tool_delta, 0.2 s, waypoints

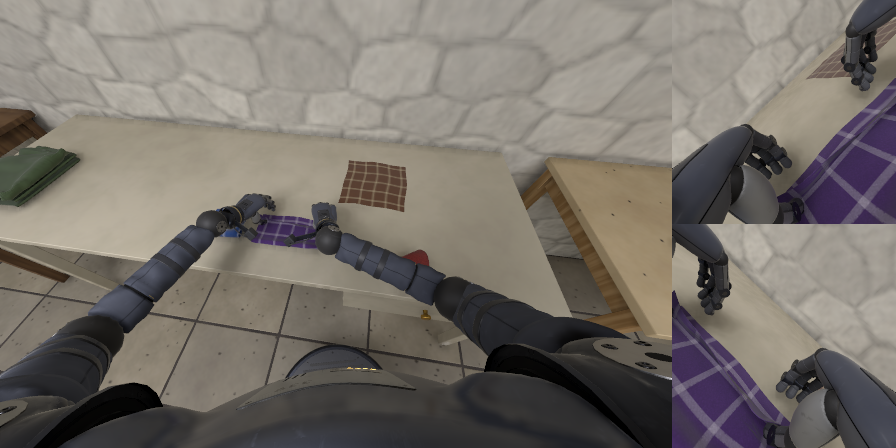R -58 627 452, -6 93 35, -16 -36 92, 37, tips 15 17 124, 21 70 126, 4 70 125, -13 71 122, -28 73 109. L -239 628 484, 16 93 33, -41 36 -83, 37, tips 15 -18 123, 21 -70 125, 4 -70 125, -12 -70 121, -28 -72 109. Base. Head -5 55. Camera 1453, 0 82 57, 100 0 0

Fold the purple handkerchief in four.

R497510502501500500504t499498500i500502500m500502500r500503500l500503500 L497490501499500500502t499500501i500497500m500498500r500497500l500497500 B500500500
